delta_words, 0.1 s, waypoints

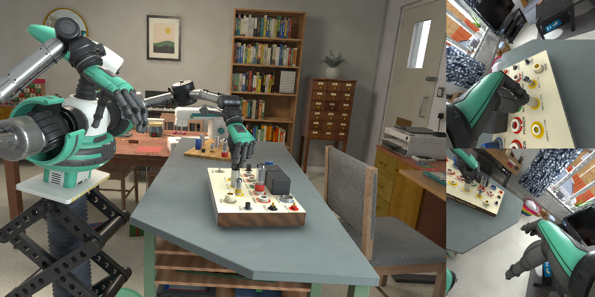R -234 143 754, 1 100 0, 99 -1 -15, 96, tips 15 -12 123, 21 106 124, 4 106 125, -13 107 122, -28 104 102. L 59 311 1033, 0 100 -1, -44 1 90, 0, tips 16 -43 123, 26 -47 125, 7 -48 124, -10 -40 62, -21 -39 56. Base. Camera 433, 1 24 97, 100 -5 0

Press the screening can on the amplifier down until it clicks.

R right 2 near 1 tipleft 1 L down 23 away 1 tipaway 0t503479490i494508496m498509495r500500496l500500497 B500500500
